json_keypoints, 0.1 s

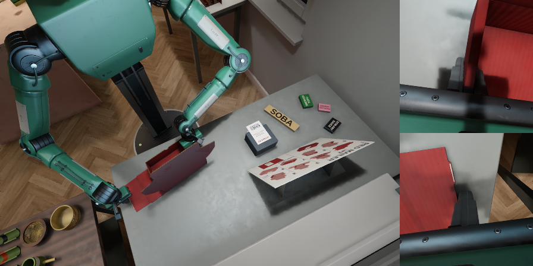R 440 -362 12, 1 0 -100, 1 -100 0, 0. L 451 66 21, 40 2 -92, 0 -100 -2, 10. Base. Camera 839 -71 1049, -41 18 -89, 58 81 -10
{"right": {"points": [439.6, -362.9, 132.1, 440.1, -352.5, 12.2, 440.3, -372.5, 12.1]}, "left": {"points": [403.5, 64.2, 130.9, 450.9, 51.6, 20.4, 451.0, 81.3, 21.1]}, "base": [0.0, 0.0, 0.000]}

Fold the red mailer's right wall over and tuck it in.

{"right": {"points": [439.8, -355.3, 136.1, 440.5, -344.5, 16.2, 440.7, -364.5, 16.0]}, "left": {"points": [402.8, 62.6, 120.5, 453.5, 53.5, 11.2, 453.4, 81.8, 12.5]}, "base": [0.0, 0.1, 0.000]}
